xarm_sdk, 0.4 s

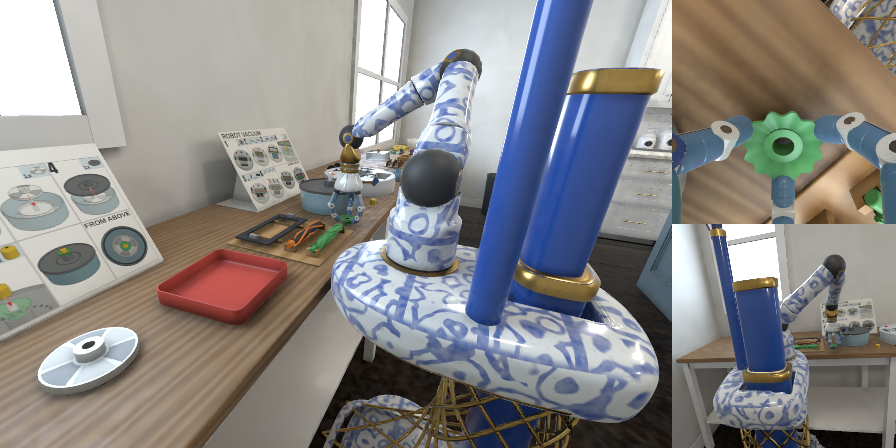R 327 -279 27, 0 1 -100, -15 99 1, 47, tips 0 -33 146, 28 16 146, -26 14 146. Base. Camera 11 597 360, 35 -86 -36, -92 -39 4
arm.set_servo_cartesian([326.6, -278.5, 26.9, 179.6, 0.0, -171.1])
arm.set_gripper_position(281)
arm.move_thumb(0.0, -32.6, 146.3)
arm.move_index(27.8, 15.9, 146.2)
arm.move_middle(-26.2, 14.4, 146.2)
base.move(0.0, 0.0, 0.0)

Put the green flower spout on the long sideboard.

arm.set_servo_cartesian([326.7, -278.6, 21.7, 179.8, 0.0, -171.1])
arm.set_gripper_position(195)
arm.move_thumb(0.0, -22.3, 142.7)
arm.move_index(15.4, 7.4, 142.0)
arm.move_middle(-13.8, 6.8, 141.8)
base.move(0.2, -0.2, 0.0)
